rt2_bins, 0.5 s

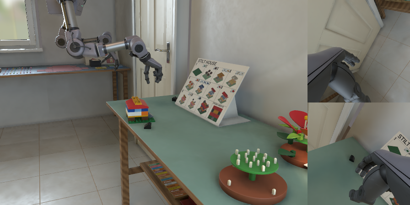R 487 -305 149, 0 0 -100, 87 49 0, 43, tips 15 18 124, 23 77 125, 5 75 125, -11 40 66, -27 38 59. L 218 358 152, -47 26 -85, -88 -3 48, 96, tips 15 12 123, 26 -105 124, 5 -106 125, -16 -106 122, -39 -101 104. Base. Camera 314 -1789 428, 12 96 -26, 99 -12 0

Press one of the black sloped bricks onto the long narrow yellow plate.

0 157 190 137 129 127 163 139 128 127 128 128 128 128 128 129 128 128 128 128 128 128 128 128 128 128 128 128 128 0 128 128 128 128 128 128 128 128 128 128 128 128 128 128 128 128 128 128
